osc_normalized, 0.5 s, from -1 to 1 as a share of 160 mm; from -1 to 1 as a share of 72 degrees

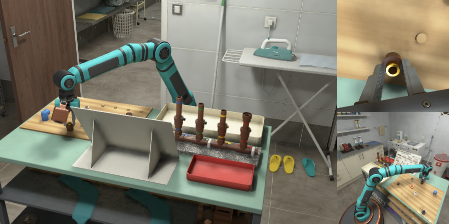R 890 -41 906, 0 0 -100, -80 60 0, 31. Base. Camera 1664 1472 1811, -61 -65 -46, -73 68 2

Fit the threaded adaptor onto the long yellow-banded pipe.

[-0.029, 0.025, 0.121, 0.000, 0.000, 0.000, 1.00, 0.000, 0.000, 0.000]
